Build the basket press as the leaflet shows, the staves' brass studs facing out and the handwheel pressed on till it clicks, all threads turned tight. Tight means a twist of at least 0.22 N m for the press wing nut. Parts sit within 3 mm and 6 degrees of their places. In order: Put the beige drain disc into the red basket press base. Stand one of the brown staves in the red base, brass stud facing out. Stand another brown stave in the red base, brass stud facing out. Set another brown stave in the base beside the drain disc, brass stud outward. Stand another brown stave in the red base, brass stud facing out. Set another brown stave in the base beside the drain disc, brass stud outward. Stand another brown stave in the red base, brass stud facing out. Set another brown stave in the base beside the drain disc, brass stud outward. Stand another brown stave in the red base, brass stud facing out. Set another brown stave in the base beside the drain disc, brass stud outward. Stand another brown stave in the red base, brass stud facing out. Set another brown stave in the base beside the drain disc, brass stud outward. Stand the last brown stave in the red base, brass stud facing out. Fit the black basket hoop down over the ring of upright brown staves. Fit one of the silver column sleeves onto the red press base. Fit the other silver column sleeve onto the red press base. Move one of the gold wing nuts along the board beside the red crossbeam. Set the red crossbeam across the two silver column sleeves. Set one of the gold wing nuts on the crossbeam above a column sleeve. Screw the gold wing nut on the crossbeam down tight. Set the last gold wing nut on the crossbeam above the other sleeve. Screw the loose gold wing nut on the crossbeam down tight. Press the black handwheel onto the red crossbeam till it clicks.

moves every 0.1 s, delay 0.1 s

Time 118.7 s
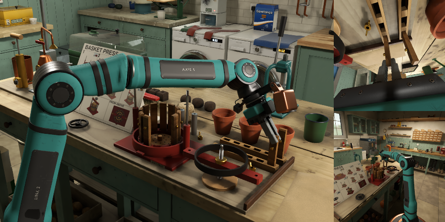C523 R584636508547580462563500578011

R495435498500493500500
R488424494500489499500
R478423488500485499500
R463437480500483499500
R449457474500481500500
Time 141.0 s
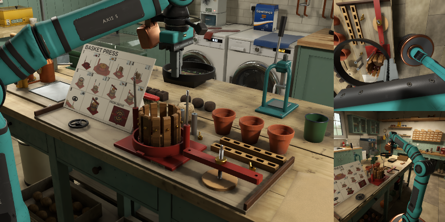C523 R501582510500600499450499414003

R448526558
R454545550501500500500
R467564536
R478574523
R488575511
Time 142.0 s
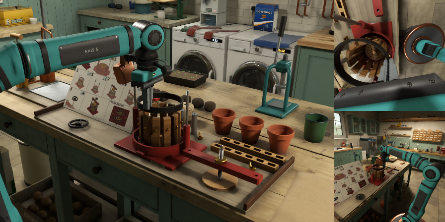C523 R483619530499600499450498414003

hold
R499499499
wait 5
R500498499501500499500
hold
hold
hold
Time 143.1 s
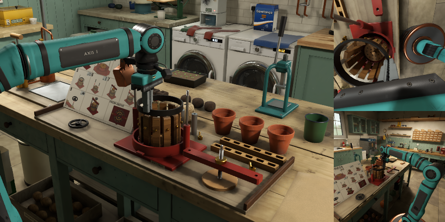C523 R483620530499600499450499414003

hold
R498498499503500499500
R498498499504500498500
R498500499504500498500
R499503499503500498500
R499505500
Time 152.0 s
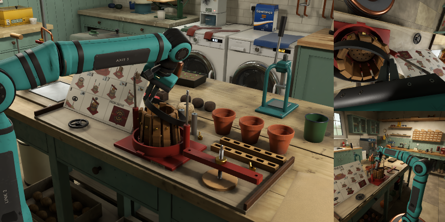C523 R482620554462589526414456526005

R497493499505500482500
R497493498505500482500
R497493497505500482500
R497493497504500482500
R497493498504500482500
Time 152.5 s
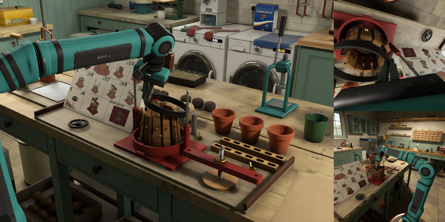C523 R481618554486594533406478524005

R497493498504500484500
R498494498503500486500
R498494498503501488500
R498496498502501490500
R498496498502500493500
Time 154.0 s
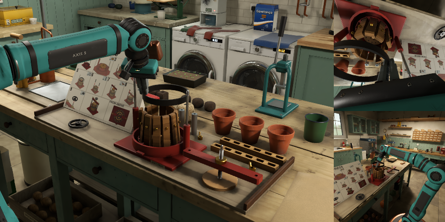C523 R479611553509592538403500524005

R501439499
R502446497
R510460486
R520471472
R533484454
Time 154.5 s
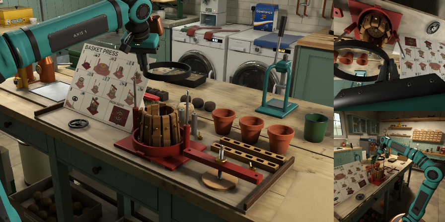C523 R481591551509592538403500524005

R544493441
R551501432
R553507428
R554514426
R553521427499500500500
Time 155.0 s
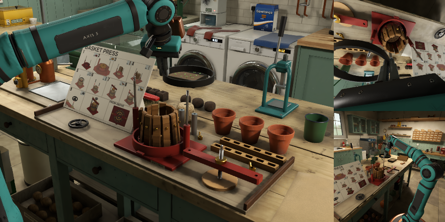C523 R499590528509592538403499524005

R551530429
R548539435
R538550446
R527560460
R514572477
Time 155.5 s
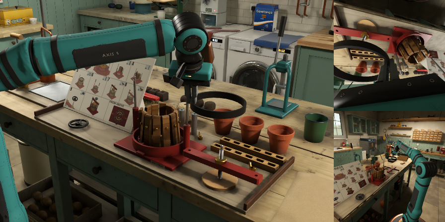C523 R518604502508592538403498523005

R506580489
R501580496
R499573499
R498556499
R498538500
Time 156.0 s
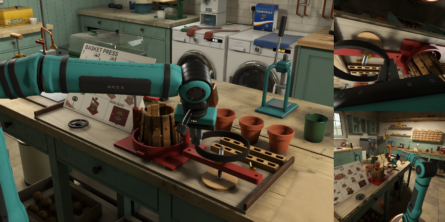C523 R521634498508592538403499523005

R498520500
hold
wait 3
R499498500
R499498501
R499499502499500498500
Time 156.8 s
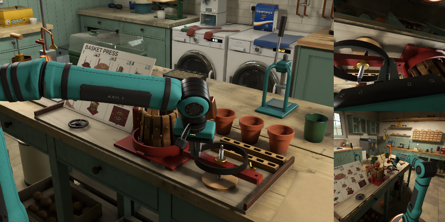C523 R521642498508592538403499524005

R499501502
R499503501
R499504500
R499504500
hold
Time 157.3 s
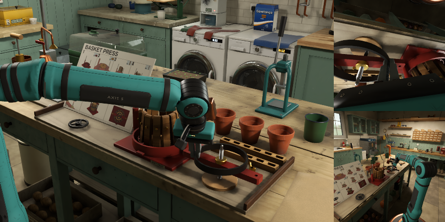C523 R521643499509593537403500524005

R499500500
R499498500
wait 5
R499499500500500500519
hold
hold
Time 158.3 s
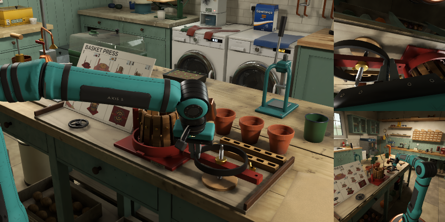C523 R521644499509592537403500524013

hold
R499495500
R499485500
R496471502500496500500
R490457507499488500500
R482448515497479500520
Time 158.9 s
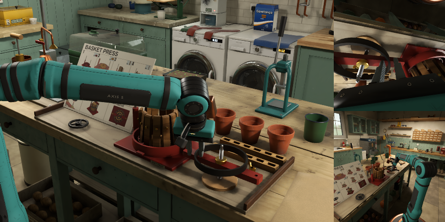C523 R521641499509593537403500523024

R472447525495471500500
R463452533494465500500
R457459538494461500500
R454466541494459499500
R453471542494458498500
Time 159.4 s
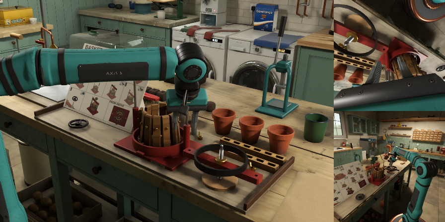C523 R509620510494595531402501480044

R452475543494459498500
R451480545495460498500
R453484544496464498500
R458489540497471498500
R466495532498479498500
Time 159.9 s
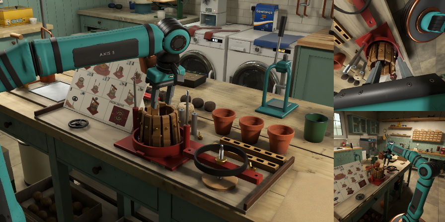C523 R492612525485597518423500436044

R477503522499488499500
R486514513500493500500
R493527506
R497535502500499500500
R499534500
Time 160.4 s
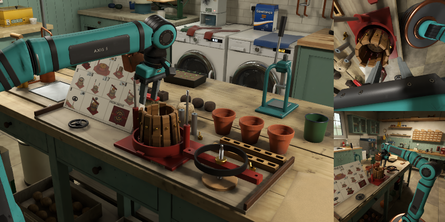C523 R483615534484598513437500422044

R499528499
R499522499
R499518499
R499515500
R499510499500500500490
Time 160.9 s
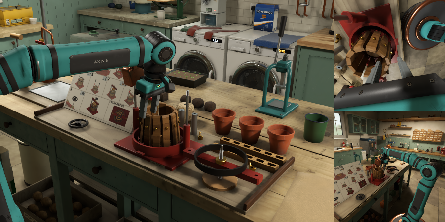C523 R483626535484598513437500422044

R497506498
R497502496500500500480
R496500496
R498499497500500500476
hold
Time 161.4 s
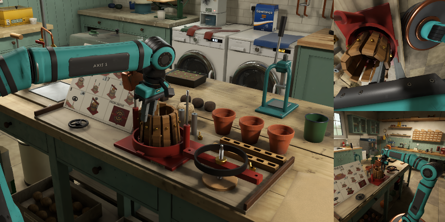C523 R482629534484598513437500422024

R499499499
hold
R499499499500500500539
hold
hold
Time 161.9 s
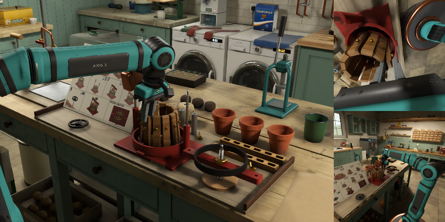C523 R482629533484598513437500422032

R499499500
R498499502501503500500
R496499506503511502500
R494499511505521505500
R491499514508530507500
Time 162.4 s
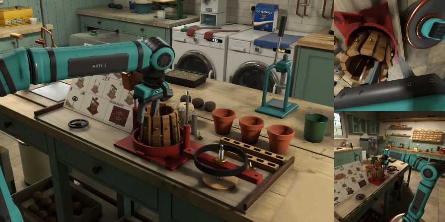C523 R482629535483597515433500426050

R490499516509534507494
R491499516510533506500
R492498513508527504490
R493498508506518503500
R494499503503509501490
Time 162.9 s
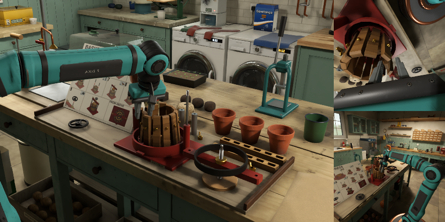C523 R478629541486593534408500461034

R495499499
R496499498501500500476
R497499499500500500500
hold
hold
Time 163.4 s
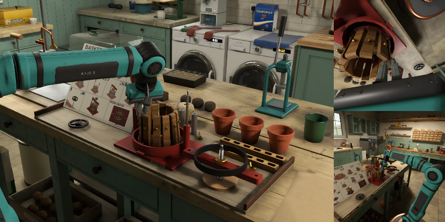C523 R477629541486593535407500464011

hold
hold
hold
R499499499500500500513
hold
hold
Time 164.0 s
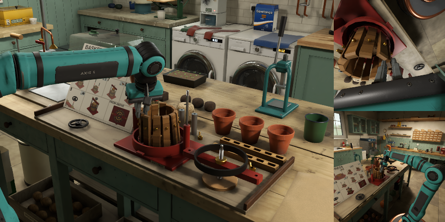C523 R477629541486593535407500464023

hold
R500495500
R500486500
R500477502501504500500
R500472507503513500500
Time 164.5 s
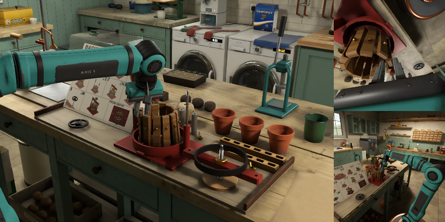C523 R477627541486593535407500464024

R502473513505525501520
R504474518507538501500
R505475521509546500500
R506475523510551499500
R506476523510551498500
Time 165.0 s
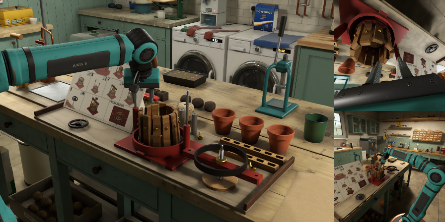C523 R479616548505589545401500512044

R507478523509548497500
R506482521508540496500
R504490517506529496500
R502504512504519497500
R501522507
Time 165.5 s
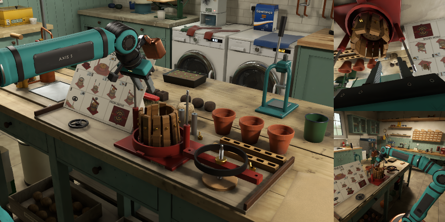C523 R481611555531584544419500558044

R500534503
R499535500
R499530499
R498526499
R499523499
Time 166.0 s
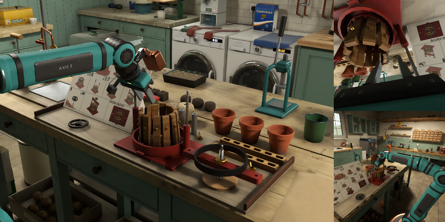C523 R482622556534584543422500563044

R499519499
R498513500500500500490
R497507501
R496503502500500500482
R496500502
